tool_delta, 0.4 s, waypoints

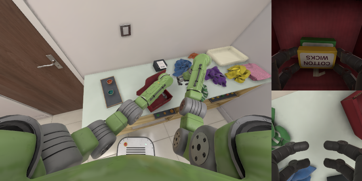R 398 616 466, 0 99 10, -100 0 0, 24, tips 18 -21 131, 18 20 130, -18 20 130, -18 -21 131. L 167 706 407, -9 99 15, -86 0 -51, 69, tips 18 43 146, 18 -42 147, -18 -42 147, -18 43 146. Base. Head 0 57. Camera 761, 0 84 54, 100 0 0

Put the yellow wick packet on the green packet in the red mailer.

R500500500500500500501t500500500i500499500m500499500r500500500 L502501510500500500502t500501500i500499500m500499500r500501500 B500500500 E500500
